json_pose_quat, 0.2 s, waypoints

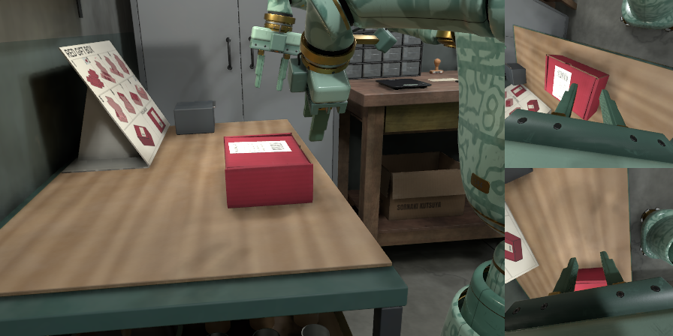R 528 -269 1029, 20 -1 -98, -98 -2 -20, 40. L 497 95 1016, 1 -57 -82, -2 82 -57, 40. Base. Camera 628 738 1163, -5 -95 -32, -100 7 -4
{"right": {"position": [0.528, -0.269, 1.029], "rotation": [0.067, -0.709, 0.698, -0.072], "gripper": 0.040}, "left": {"position": [0.497, 0.095, 1.016], "rotation": [0.001, -0.009, 0.954, -0.299], "gripper": 0.040}, "base": [0.000, 0.000, 0.000]}

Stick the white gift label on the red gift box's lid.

{"left": {"position": [0.486, 0.144, 1.024], "rotation": [-0.002, -0.008, 0.955, -0.298]}}
